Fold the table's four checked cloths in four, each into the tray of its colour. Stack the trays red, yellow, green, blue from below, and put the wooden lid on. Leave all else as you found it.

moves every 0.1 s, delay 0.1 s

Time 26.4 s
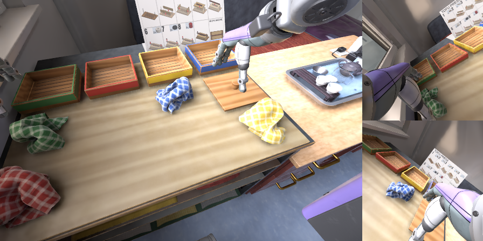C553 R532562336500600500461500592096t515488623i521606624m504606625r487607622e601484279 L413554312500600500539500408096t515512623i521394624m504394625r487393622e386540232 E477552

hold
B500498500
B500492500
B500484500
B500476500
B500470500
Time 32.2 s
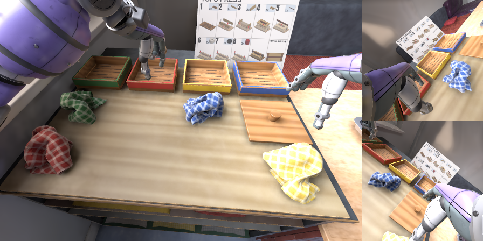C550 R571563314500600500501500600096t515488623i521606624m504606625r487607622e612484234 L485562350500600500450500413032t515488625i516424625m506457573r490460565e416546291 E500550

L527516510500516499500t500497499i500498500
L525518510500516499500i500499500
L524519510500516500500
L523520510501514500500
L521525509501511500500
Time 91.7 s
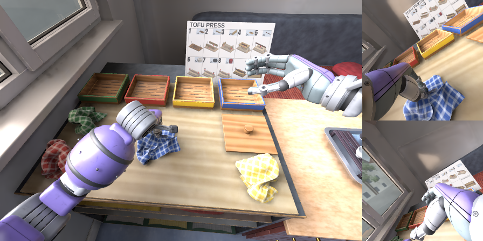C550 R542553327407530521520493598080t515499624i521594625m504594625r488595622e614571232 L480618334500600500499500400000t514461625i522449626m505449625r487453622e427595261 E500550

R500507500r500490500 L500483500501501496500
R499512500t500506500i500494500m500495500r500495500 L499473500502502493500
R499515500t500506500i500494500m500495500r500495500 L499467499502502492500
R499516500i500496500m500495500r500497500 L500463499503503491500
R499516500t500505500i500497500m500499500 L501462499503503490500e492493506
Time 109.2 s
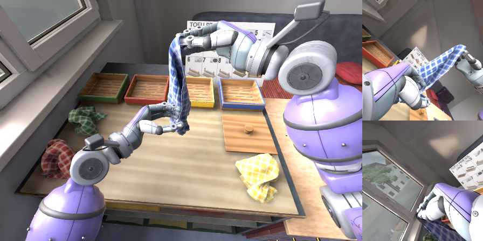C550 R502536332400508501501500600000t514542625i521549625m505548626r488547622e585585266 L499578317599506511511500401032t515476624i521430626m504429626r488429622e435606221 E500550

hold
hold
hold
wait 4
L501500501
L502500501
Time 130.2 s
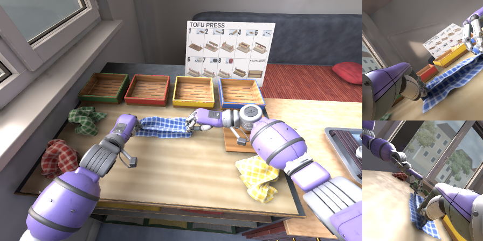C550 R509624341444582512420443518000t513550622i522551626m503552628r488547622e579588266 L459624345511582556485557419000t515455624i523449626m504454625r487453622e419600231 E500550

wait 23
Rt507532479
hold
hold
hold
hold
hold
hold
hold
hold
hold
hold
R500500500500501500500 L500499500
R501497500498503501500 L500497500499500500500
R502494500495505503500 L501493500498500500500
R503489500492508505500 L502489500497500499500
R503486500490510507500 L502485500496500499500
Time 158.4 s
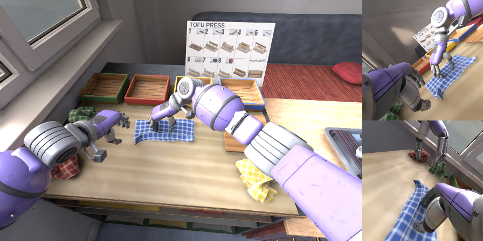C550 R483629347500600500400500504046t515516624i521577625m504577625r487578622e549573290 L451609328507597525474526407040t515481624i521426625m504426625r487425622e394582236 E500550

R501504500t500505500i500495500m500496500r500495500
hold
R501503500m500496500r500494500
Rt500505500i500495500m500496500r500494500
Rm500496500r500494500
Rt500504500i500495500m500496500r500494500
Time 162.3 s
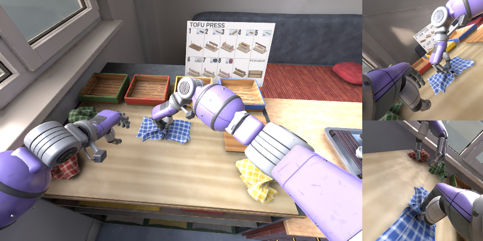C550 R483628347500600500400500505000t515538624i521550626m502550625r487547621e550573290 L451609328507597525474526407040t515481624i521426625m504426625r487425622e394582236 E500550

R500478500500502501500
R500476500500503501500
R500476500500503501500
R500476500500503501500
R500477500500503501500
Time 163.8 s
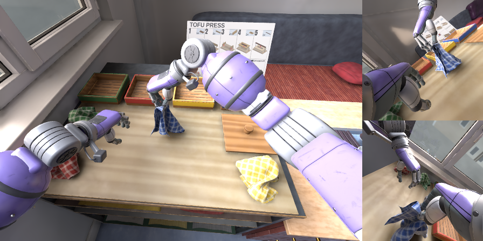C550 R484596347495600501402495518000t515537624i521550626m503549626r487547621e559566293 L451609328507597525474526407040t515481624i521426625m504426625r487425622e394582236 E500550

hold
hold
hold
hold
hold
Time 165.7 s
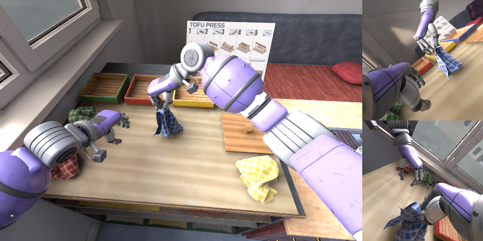C550 R484600347496600501401496516000t515537624i521550626m503549626r487547621e558567292 L451609328507597525474526407040t515481624i521426625m504426625r487425622e394582236 E500550

R499514500500497499500
R500514500500497499500
R500515500500497499500
R500515500500497498500
R500515500500497498500
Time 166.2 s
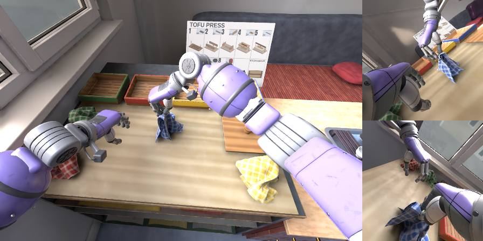C550 R483608347498600500400498510000t515538624i521550626m503549626r487547621e556569292 L451609328507597525474526407040t515481624i521426625m504426625r487425622e394582236 E500550

R500513501500497499500
R500511500500497499500t506542476
R500508500
R500505500500499500500
hold
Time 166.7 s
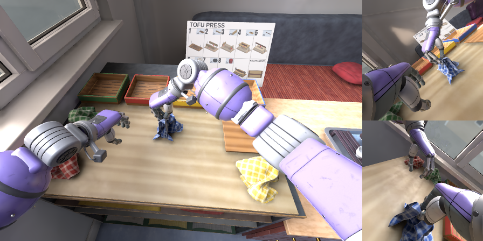C550 R484614347500600500400500505000t515538624i521550626m503549626r487547621e553569292 L451609328507597525474526407040t515481624i521426625m504426625r487425622e394582236 E500550

hold
hold
hold
hold
R500494500500501501500e504496502 L499497500499499497500t500499500m500501500r500502500
R501487500500502502500 L499494500499499493500t500497500i500501500r500503500
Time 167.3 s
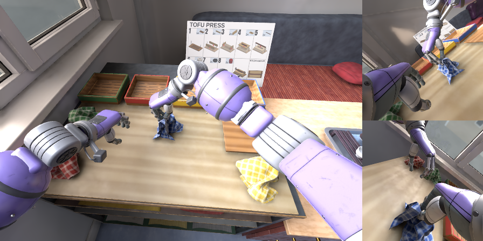C550 R483614347500600500400500505000t515538624i521550626m503549626r487547621e553570291 L451609328507597525474526407040t515481624i521426625m504426625r487425622e394582236 E500550

R502479500500502504500 L498490501498498488500t501489498i500506499m500503499
R503475499500503505500 L498488501497498484500t500498500i500501500m500501500
R503471499501504506500 L498485501497497483500t501491498i500505499m500503499
R504470499501504506500 L498485501497497483500t499504501i500499501m500500501
R504470499500504506500 L499485501497497483500
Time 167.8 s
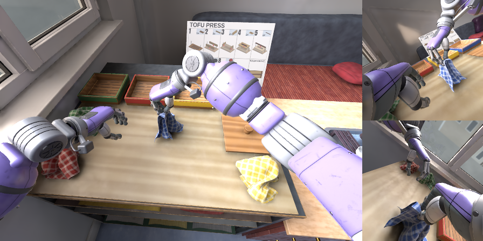C550 R484603347493600501401493510000t515538624i521550626m503549626r487547621e559568292 L451604328527594522483527405031t516475624i521429625m504428625r487428622e391579234 E500550

R504470500500504506500 L499485501497498482500
R504469499500504506500 L499485501497498482500
R504469499501503505500 L499486501497497483500
R504468499501504506500 L500485501497497483500
R505469499501504506500 L500486501497497483500
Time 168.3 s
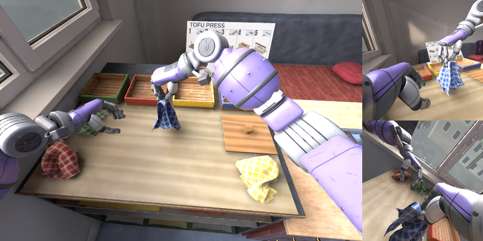C550 R486587346483598503403483516000t515538624i521550626m503549626r487547621e564567291 L452595329554582518495525403035t515478624i521428626m504428626r487428622e389576231 E500550

R506469498501504506500 L500486502497497483500
R505468497501504506500 L501486502497497483500
R506468497501505506500 L502486501497498483500
R506468496501505506500 L503486500497498483500
R507466496502505506500e513493500 L504485501497497482500
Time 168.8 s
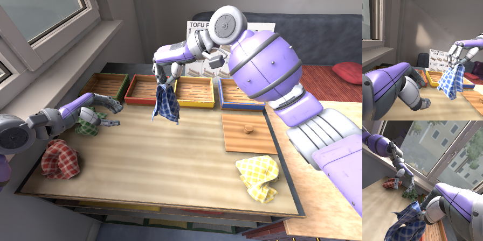C550 R488571345473596507407472523000t515538624i521550626m503549626r487547621e569564291 L453587329575564517507518402035t515478624i521428626m504428626r487428622e389576229 E500550

R507467495502505506500e512492500 L505486501497497483500
R508466495502505506500 L505485501497497483500
R507468495501504506500 L504485501498497484500
R506473496501503505500 L504489501498498486500
R504480497501503504500 L503492501498499490500
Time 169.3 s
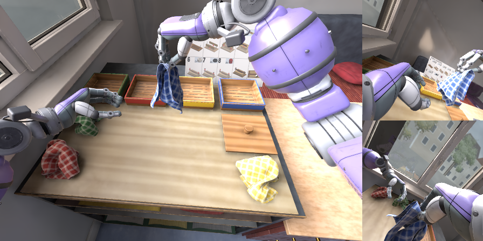C550 R492553343464592513413461530000t515538624i521550626m503549626r487547621e575561291 L456578330590539519516510402035t515478624i521428626m504428626r487428622e393581228 E500550

R503489499 L502495501499499494500
hold
R500500500 L500500500500500500500
hold
hold
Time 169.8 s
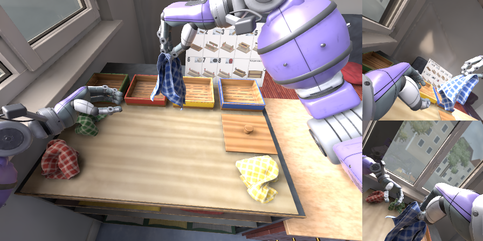C550 R493548342461591515415458532000t515538624i521550626m503549626r487547621e576560291 L457576330593530519518506402035t515478624i521428626m504428626r487428622e394583228 E500550

hold
hold
hold
hold
hold
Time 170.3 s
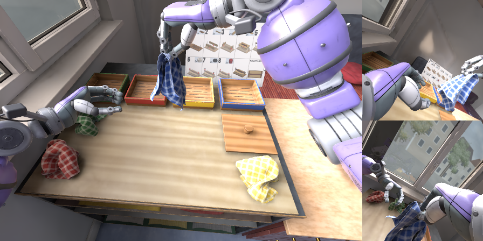C550 R493548342461591515415458532000t515538624i521550626m503549626r487547621e576560291 L457576330593530519518506402035t515478624i521428626m504428626r487428622e394582228 E500550

hold
hold
hold
hold
hold
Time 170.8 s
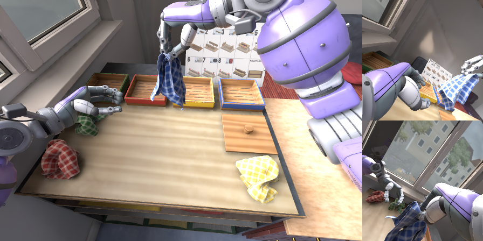C550 R493548342461591515415458532000t515538624i521550626m503549626r487547621e576560291 L457576330593530519518506402035t515478624i521428626m504428626r487428622e394582228 E500550

hold
R501500500499503501500
R501500499498507501500
R502500499497512501500
R503500498496515501500
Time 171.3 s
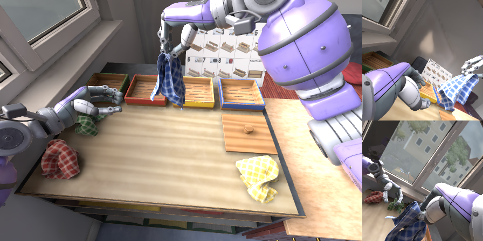C550 R493548342461591515417458536000t515538624i521550626m503549626r487547621e577560291 L457576330593530519518506402035t515478624i521428626m504428626r487428622e394582228 E500550

R504500498496516502500
R504500498496516502500
R504500499496516502500
R503500499496517502500
R503500499496517501500
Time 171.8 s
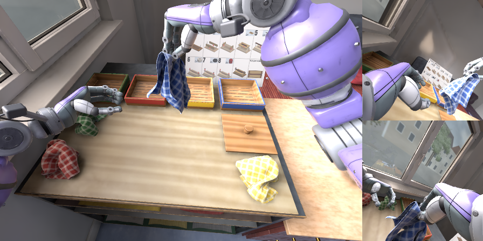C550 R495548341463591520432459560000t515538624i521550626m503549626r487547621e579562289 L457576330593530519518506402035t515478624i521428626m504428626r487428622e394582228 E500550

R503500498495516501500
R503500498495516502500
R503500498496516502500
R503500498496517501500
R503500499496517501500
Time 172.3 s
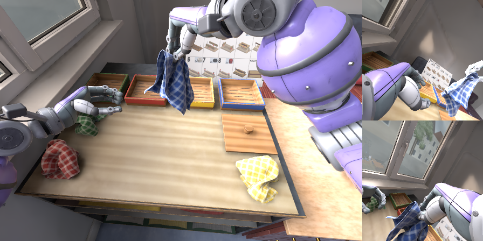C550 R497548341466591523454463581000t515538624i521550626m503549626r487547621e577562289 L457576330593530519518506402035t515478624i521428626m504428626r487428622e394582228 E500550

R503500499496516501500
R503500498496516502500
R503500498495517502500
R503500499495516501500
R503500499496516501500
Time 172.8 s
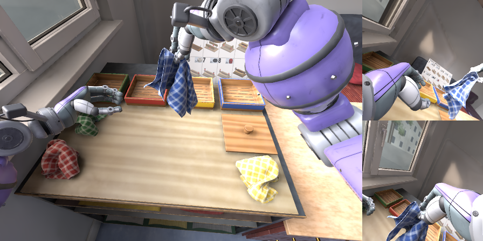C550 R498548340470592525481469593000t515538624i521551626m503549626r487547621e572561292 L457576330593530519518506402035t515478624i521428626m504428626r487428622e394582228 E500550

R504500499496516501500
R503500498497514501500e491494506
R502500499497510501500
hold
R500499500500502500500
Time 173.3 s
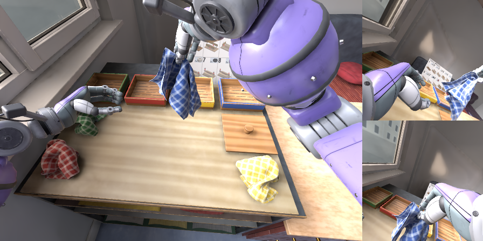C550 R500548339475593526506475597000t515539624i521551626m503549626r487547621e567559294 L457575330593530519518506402035t515478624i521428626m504428626r487428622e394582228 E500550

R500500500
hold
hold
hold
hold
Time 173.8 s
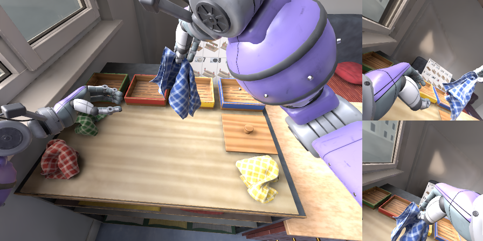C550 R500547339475593526508475596000t515539624i521551626m503549626r487547621e567559295 L457575330593530519518506402035t515478624i521428626m504428626r487428622e394582228 E500550

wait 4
L505496505500502498500t500498500i500503500m500503500r500502500
L510491512499504496500t500495499i500504499m500502499
L515485520499506493500t500498500i500502500m500502500
L518483523498508491500t500495499i500503499m500502499
L519484522498509490500t500501500i500499500m500501500
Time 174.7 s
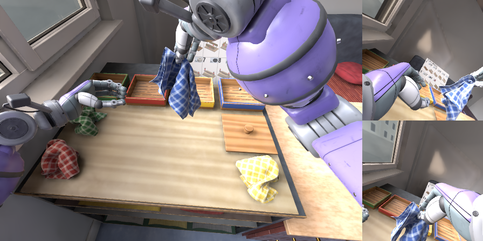C550 R500548339475593526508475596000t515539624i521551626m503549626r487547621e567559295 L461572334596525514514504401029t515475624i521431625m504430625r487430622e396583235 E500550

L519487518498509491500
L518491512499507492500t500502501
L517495506499505494500
L516499502
L515500501500501499500
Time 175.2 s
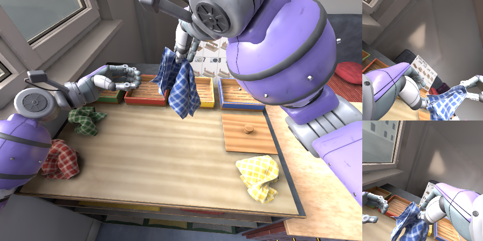C550 R500548339475593526508475596000t515539624i521551626m503549626r487547621e567559295 L470565341599511500500500400030t515476624i521431625m504431625r487430622e404587249 E500550

L514500500
L513500500
L513500500
L512501499
L512501499
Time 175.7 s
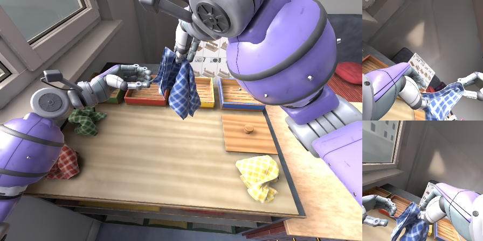C550 R500548339475593526508475596000t515539624i521551626m503549626r487547621e567559295 L477565342600510499499500400029t515476625i521431625m504431625r487430622e407588251 E500550

L511501499
L508500500
L505501500
hold
hold
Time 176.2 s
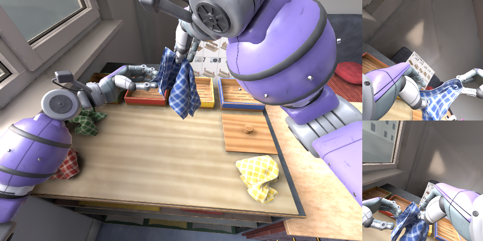C550 R500548339475593526508475596000t515539624i521551626m503549626r487547621e567559295 L483566341600510499499500400029t515476625i521431625m504431625r487430622e408589252 E500550

hold
Lt500494500i500504500m500504500r500506500
hold
Lt500494500m500504500r500506500
Lt500495500i500504500m500505500r500506500
Lt500495500i500504500r500506500
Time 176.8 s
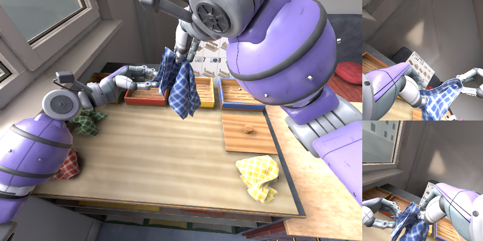C550 R500548339475593526508475596000t515539624i521551626m503549626r487547621e567559295 L483566341600510499499500400021t515471625i521434625m504434625r487435622e408589252 E500550

Lt500495500i500504500m500505500r500506500
Lt500495500i500504500m500505500r500506500
Lt500495500i500504500m500505500r500506500
Lt500495500i500504500m500505500r500506500
Lt500495500i500504500m500505500r500506499
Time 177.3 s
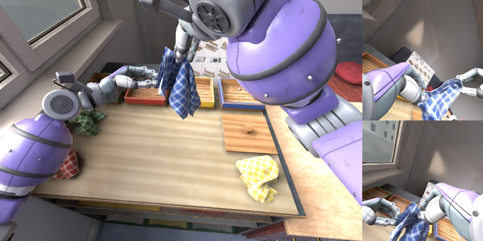C550 R500548339475593526508475596000t515539624i521551626m503549626r487547621e567559295 L483566341600510499499500400007t515463625i521440625m504442625r487444622e408589252 E500550

Lt500495500i500504500m500505500r500506499
Lt500494500i500504500m500505500r500505500
Li500505500m500505500
Lt500493499i500506500m500507499
Lt500497498i500507499
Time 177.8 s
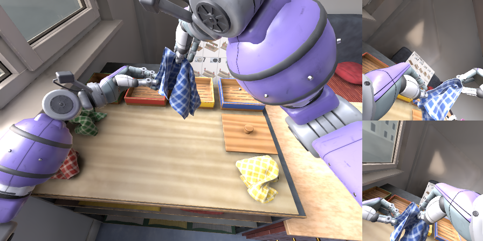C550 R500548339475593526508475596000t515539624i521551626m503549626r487547621e567559295 L483566341600510499499500400000t515459626i521444626m504447627r487452622e408589252 E500550

Lt500497498i500508498
Lt501484495i499508497m500506497
Lt503466487i498515493m501509494
Lt506452476i497522488m501513492
Lt507450472i498525486m502516490
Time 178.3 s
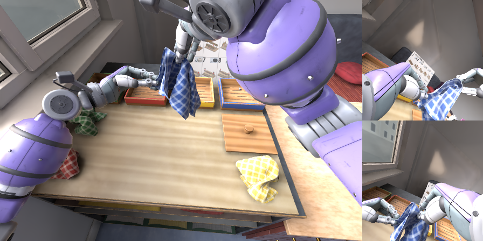C550 R500548339475593526508475596000t515539624i521551626m503549626r487547621e567559295 L483566341600510499499500400000t514460626i520448626m504448627r487453622e408589252 E500550

hold
hold
hold
hold
hold
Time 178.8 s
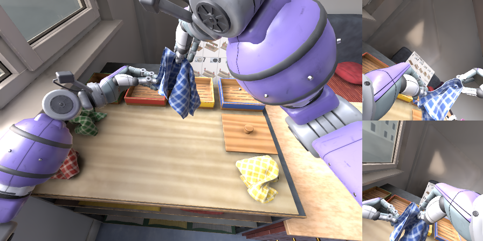C550 R500548339475593526508475596000t515539624i521551626m503549626r487547621e567559295 L483566341600510499499500400000t514454625i521448626m502446628r487453622e408589252 E500550

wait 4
R501501500 L499494500500500502500
R502502500 L498487500500500504500
R504502500 L496479500501500507500
R504502500 L496475500501500509500
R505503500 L495471500501500510500
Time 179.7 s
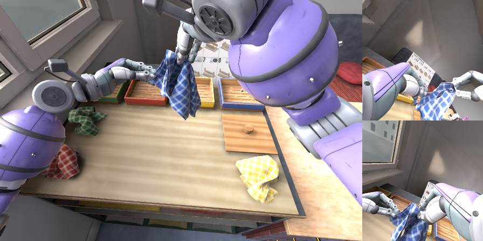C550 R501548339475593526508475596000t515539624i521551626m503549626r487547621e568559294 L482562341599515499499501400000t514454625i521448626m502446627r487453622e406586254 E500550

R504503500 L495470500501500509500
R504503500 L495471499501500509500
R504503500 L495471499501500509500
R504503500 L496477500501500508500
R503502500 L497483500501500506500
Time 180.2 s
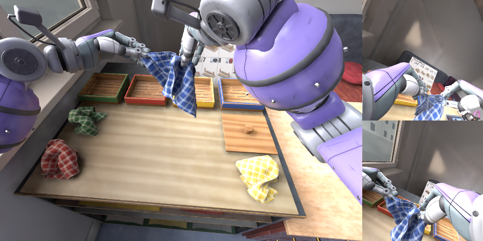C550 R503550339475593526508475596000t515539624i521551626m503549626r487547621e570561293 L479546341594533500499503400000t514454625i521448626m502446627r487453622e400574263 E500550

L499491500
hold
hold
L500500500
hold
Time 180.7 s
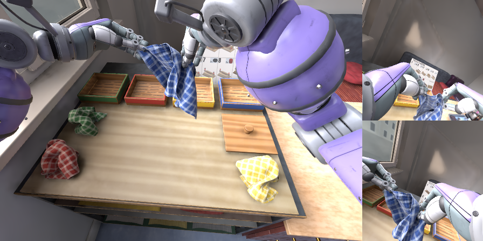C550 R504550339475593526508475596000t515539624i521551626m503549626r487547621e570561293 L478543341593537500499503400000t514454625i521448626m502446627r487453622e399571266 E500550

Rt505537480i497478488m502490493r500503501
Rt502515493i499496497m501505498r500510501
Rt500489500i500520501m501521500r499524501
Rt500477501i499525500m501523501r498528501
Rt500472502i499526499m502518500r501516500
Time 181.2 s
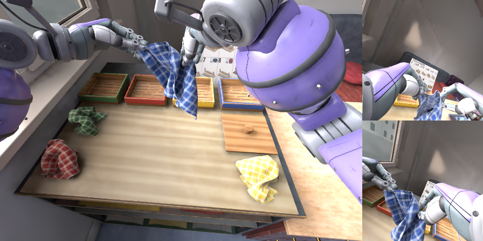C550 R504550339475593526508475596007t515538623i521559626m503561625r487562622e570561293 L478543341593536500499503400000t514454625i521448626m502446627r487453622e399571265 E500550

Rt500483501i500513499m501512500r501510499
Rt500495500i500504500m501506500
Ri500499500m500503500
hold
Ri500499500
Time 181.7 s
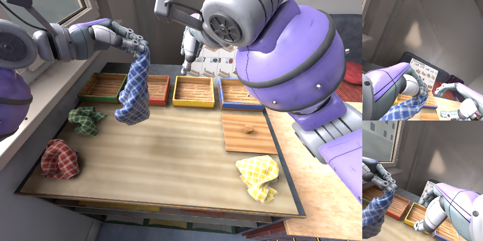C550 R504550339475593526508475596046t515516624i521577625m504577625r487577622e570561293 L478543341593536500499503400000t514454625i521448626m502446627r487453622e399571265 E500550

hold
hold
hold
hold
R505492499499499503500 L500497500500500502500
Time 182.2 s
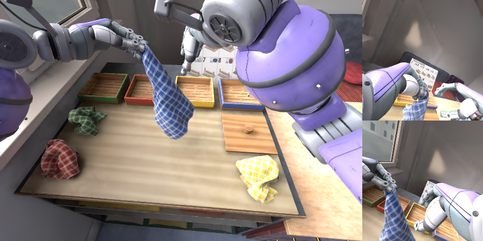C550 R504550339475593526508475596046t515517624i521577626m504577625r487577622e570561293 L478543341593536500499503400000t514454625i521448626m502446627r487453622e399571265 E500550

R511483498498499506500 L501494500500500505500
R518475497498499511500e515493497 L502490500500500508500
R522474496497499514500t500503500i500497500m500498500r500498500e525490494 L503489500501500510500
R525479496497499515500t500506500m500499500e528496490 L504489500501500510500
R527487496497499515500t500502500i500498500m500498500e526506485 L504491500501500509500
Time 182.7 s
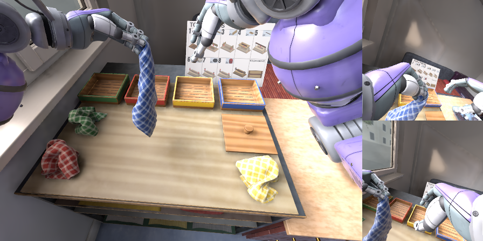C550 R511540338460589523510480597043t515518625i521575626m504576625r487576622e576559291 L479540341588547500498504400000t514454625i521448626m502446627r487453622e398566269 E500550

R529499497497498515500t500506499i500496499m500498500 L504493500500500506500
R532507498498497516500t500499500i501500500m500499500 L505494499
R534516498498496517500i500501500 L507496498
R535521497498495517500 L507496498
R533525497498496516500 L507497498
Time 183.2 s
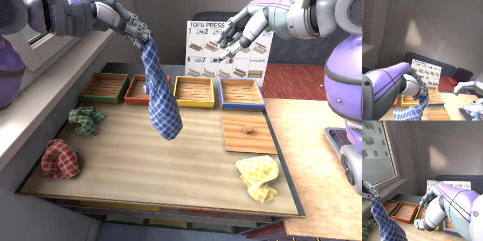C550 R526542336435574516509487599039t515520624i521574625m504574625r487575622e590568278 L482537341585553500498504400000t514454625i521448626m502446628r487453622e400562274 E500550

R527527498499497516500t500502500i500498500m500498500r500497500 L507497498
R518528498499497515500t500505499i500497500m500499500 L507498499
R510529498499499514500t500502500i500498500m500498500 L507499499
R504529497499501513500t500505499i500497500 L507500500
R501531496499503511500t500499500i500499500 L506500500
